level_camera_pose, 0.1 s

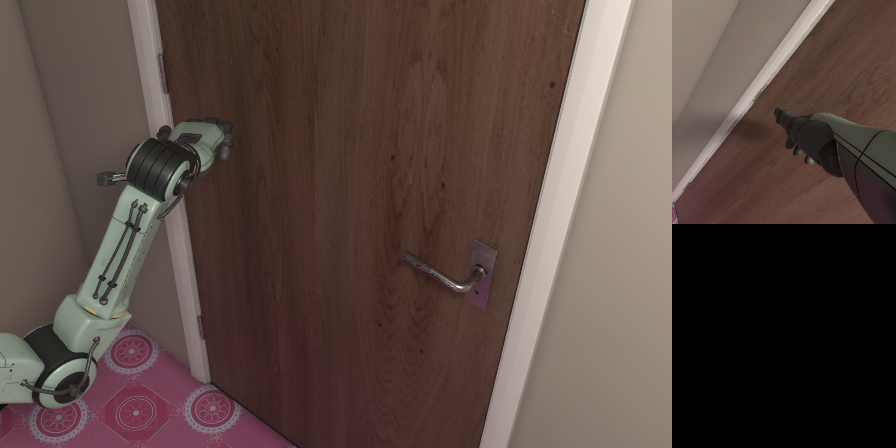R -209 1115 1131, 11 96 25, 14 -26 96, 0, tips 80 114 95, 30 97 126, 6 101 133, -17 95 127. Camera 2200, 1 73 68, 100 -1 0
R448779533511596525514474596000t500500500i500500500m500500500r500500500

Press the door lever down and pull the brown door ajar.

R459781528514594530520467592000t500500499r500501501
